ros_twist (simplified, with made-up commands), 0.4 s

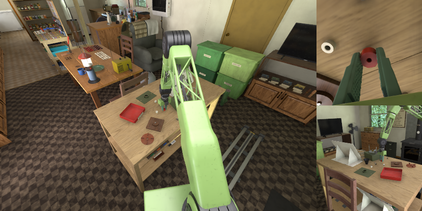R 874 7 25, 0 0 -100, 36 -93 0, 24. Base. Head -8 43. Camera 22 183 892, 72 -10 -68, -14 -99 0

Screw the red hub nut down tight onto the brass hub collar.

twist: {linear: {x: 0.002, y: 0.000, z: 0.013}, angular: {x: 0.00, y: 0.00, z: 0.00}}
gripper: {position: 0.014}
cmd_vel: {linear: {x: 0.000, y: 0.000}, angular: {z: 0.000}}
head: {pan: 0.00, tilt: 0.00}
